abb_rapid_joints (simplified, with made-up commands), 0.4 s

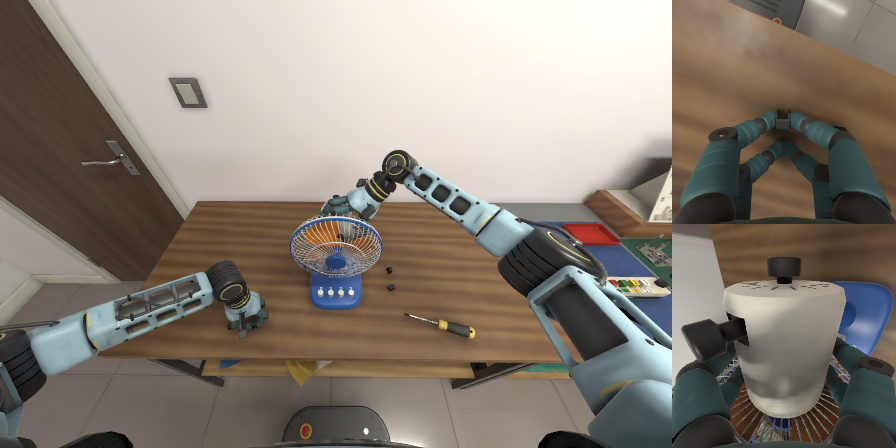R joints 69 24 -68 68 -76 76 -56, 539 -3 232, -14 65 -75, 0 -76 -65, 81, tips 19 -48 131, 19 49 131, -19 49 132, -19 -48 131. L joints 37 57 -71 109 55 -74 -18, 376 241 18, 0 0 -100, -33 94 0, 7, tips 19 11 130, 19 -12 130, -19 -6 130, -19 3 131. Torso joints 781. Base. Head 0 47. Camera 133 1 681, 68 0 -73, 0 -100 0
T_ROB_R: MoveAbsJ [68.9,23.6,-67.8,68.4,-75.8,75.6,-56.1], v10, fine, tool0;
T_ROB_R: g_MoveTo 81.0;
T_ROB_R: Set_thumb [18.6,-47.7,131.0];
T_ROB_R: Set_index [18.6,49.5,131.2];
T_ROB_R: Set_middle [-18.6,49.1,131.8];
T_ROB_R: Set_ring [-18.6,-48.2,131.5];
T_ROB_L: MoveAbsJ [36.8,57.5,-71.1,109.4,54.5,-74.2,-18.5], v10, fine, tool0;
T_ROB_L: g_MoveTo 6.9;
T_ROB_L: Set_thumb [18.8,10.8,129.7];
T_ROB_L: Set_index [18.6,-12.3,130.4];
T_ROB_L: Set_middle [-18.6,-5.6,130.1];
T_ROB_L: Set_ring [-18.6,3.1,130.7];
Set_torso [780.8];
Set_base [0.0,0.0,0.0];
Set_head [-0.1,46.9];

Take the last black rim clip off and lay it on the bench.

T_ROB_R: MoveAbsJ [68.7,25.0,-67.4,70.6,-75.9,74.7,-53.9], v30, fine, tool0;
T_ROB_R: g_MoveTo 66.3;
T_ROB_R: Set_thumb [18.6,-4.0,121.1];
T_ROB_R: Set_index [18.6,-16.4,107.2];
T_ROB_R: Set_middle [-18.6,-14.8,109.8];
T_ROB_R: Set_ring [-18.6,15.8,108.5];
T_ROB_L: MoveAbsJ [36.9,57.6,-71.0,109.8,54.6,-74.3,-18.2], v10, fine, tool0;
T_ROB_L: g_MoveTo 0.0;
T_ROB_L: Set_thumb [18.8,6.3,127.8];
T_ROB_L: Set_index [18.6,-4.3,126.5];
T_ROB_L: Set_middle [-18.6,1.4,126.2];
T_ROB_L: Set_ring [-18.6,-4.3,126.2];
Set_base [-0.2,-0.2,0.0];
